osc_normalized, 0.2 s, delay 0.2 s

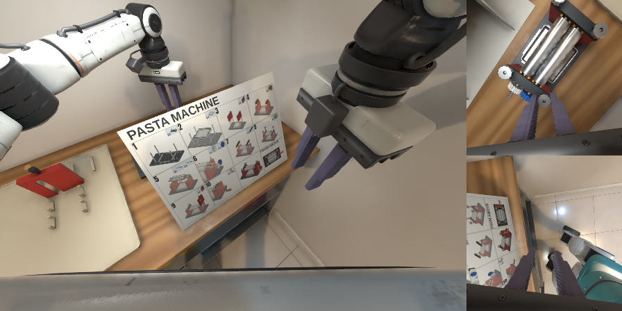R 300 -139 231, 0 0 -100, -95 -32 0, 37. L 629 200 119, 0 0 -100, 17 99 0, 25. Base. Camera 144 -1 491, 61 -1 -80, -2 -100 0

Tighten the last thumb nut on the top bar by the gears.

[0.000, 0.000, 0.000, 0.000, 0.000, 0.000, 0.43, 0.000, 0.000, 0.000, 0.000, 0.000, 0.000, 0.43, 0.000, 0.000, 0.000]
